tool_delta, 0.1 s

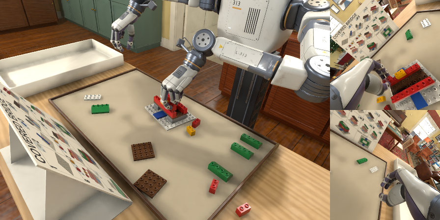R -158 338 900, 0 100 0, -86 0 -52, 17, tips 15 30 124, 24 63 125, 7 63 125, -10 40 66, -21 39 60. L 36 430 631, 0 100 0, 83 0 56, 11, tips 15 -34 124, 24 -60 125, 6 -60 125, -10 -43 56, -22 -41 51. Base. Camera 519, 2 59 81, 100 -3 0

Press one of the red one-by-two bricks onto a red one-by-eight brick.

R500500500t500500500i500500500m500500500r500500499l500500500 L498501505500500501489t501483495i499509497m500508497r500500500l500500500
